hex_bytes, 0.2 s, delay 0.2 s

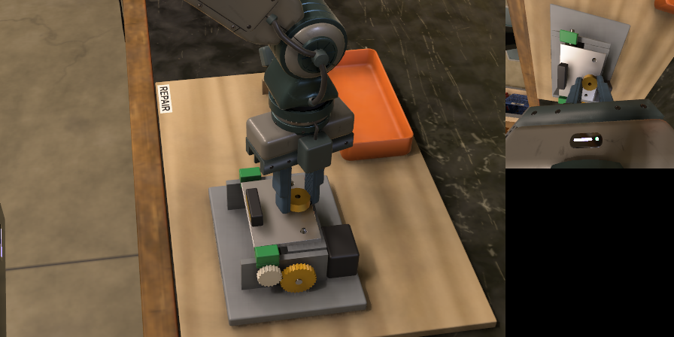R 49 681 701, 0 100 0, 90 0 43, 27. Base. Camera 784, 0 67 74, 100 0 0

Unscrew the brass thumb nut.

7FD8077FF80A7EB2BFFFF800800800
